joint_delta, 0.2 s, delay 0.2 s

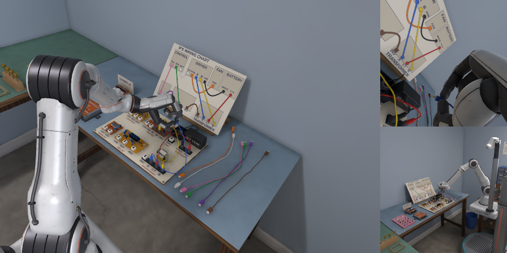R joints -37 24 113 -111 76 82, 657 151 981, 32 -59 -74, 88 -11 46, 0, tips 25 54 154, 27 77 157, 9 64 90, -14 61 80, -31 59 73. Torso joints 502. Base. Camera -9 -363 1719, 62 42 -66, 63 -77 11

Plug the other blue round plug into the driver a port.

R472514506423475429500t505526485i505475483m500500500r500500500l500500499 B500500500
